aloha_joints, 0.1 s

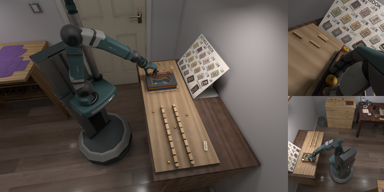R joints -61 4 125 12 17, 270 436 86, -13 13 -98, 68 74 1, 34, tips 16 20 124, 24 70 126, 6 69 124. Torso joints 486. Base. Camera 755 -225 811, -41 48 -77, 78 63 -2
[-1.070, 0.075, 2.190, 0.201, 0.305, 0.36, 0.016, 0.020, 0.124, 0.024, 0.070, 0.126, 0.006, 0.069, 0.124, 0.486, 0.000, 0.000, 0.000]

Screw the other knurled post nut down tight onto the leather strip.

[-1.077, 0.089, 2.169, 0.224, 0.228, 0.35, 0.015, 0.024, 0.124, 0.024, 0.070, 0.126, 0.006, 0.075, 0.126, 0.486, 0.000, 0.000, 0.000]
